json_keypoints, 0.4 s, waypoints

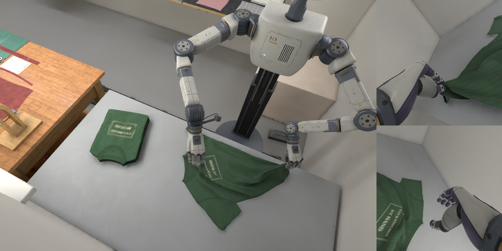R 692 -142 300, 1 1 -100, 83 55 1, 54, tips 15 12 124, 21 81 125, 4 81 125, -12 82 122, -28 84 109. L 429 298 107, 22 14 -97, -82 -50 -26, 0, tips 16 -37 125, 21 -51 126, 9 -51 126, -13 -47 122, -28 -49 109. Base. Camera 1159 -1 1299, -50 -22 -84, -45 89 4
{"right": {"points": [691.0, -143.4, 419.6, 661.3, -162.9, 299.1, 723.2, -121.6, 300.1], "thumb": [15.0, 11.9, 124.5], "index": [20.7, 81.3, 125.3], "middle": [4.4, 81.5, 125.4], "ring": [-12.2, 81.7, 121.8], "little": [-27.7, 83.9, 109.3]}, "left": {"points": [402.9, 281.4, 222.5, 421.0, 293.2, 104.0, 437.4, 303.3, 109.2], "thumb": [16.1, -37.4, 125.2], "index": [21.1, -51.5, 126.0], "middle": [8.6, -51.3, 125.9], "ring": [-12.6, -46.9, 121.5], "little": [-27.9, -49.2, 109.1]}, "base": [0.0, 0.0, 0.000]}

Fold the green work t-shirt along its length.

{"right": {"points": [740.2, -116.6, 421.3, 710.3, -138.1, 301.2, 769.6, -93.3, 301.4], "thumb": [14.7, 11.8, 124.5], "index": [20.8, 81.5, 125.5], "middle": [4.5, 81.2, 125.4], "ring": [-12.1, 81.9, 121.6], "little": [-27.1, 83.4, 109.1]}, "left": {"points": [402.8, 281.4, 222.6, 420.9, 293.1, 104.1, 437.4, 303.2, 109.3], "thumb": [21.2, -80.7, 100.4], "index": [18.5, -25.5, 113.3], "middle": [4.7, -37.9, 118.4], "ring": [-12.6, -46.9, 121.1]}, "base": [-0.1, 0.1, 0.001]}
